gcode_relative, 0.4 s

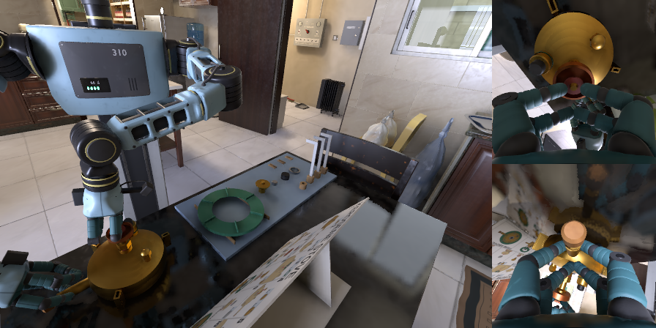R 494 -131 818, -5 78 -63, -88 -33 -34, 14, tips 18 -16 130, 19 14 130, -19 5 131, -19 -5 131. L 463 -41 902, 0 -13 -99, 100 -1 0, 14, tips 19 15 109, 19 -16 109, -19 -7 108, -19 6 108. Base. Camera 892 77 1302, -78 37 -51, 40 92 5

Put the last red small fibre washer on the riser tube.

T1 G91 G1 X0.0 Y0.0 Z0.0 A0.0 B0.0 C0.0 S0.0
T2 G91 G1 X0.1 Y0.0 Z-0.5 A0.0 B0.0 C0.0 S0.0
T2 M100 (thumb) 0.0 1.6 0.6
T2 M100 (index) 0.0 -1.9 0.0
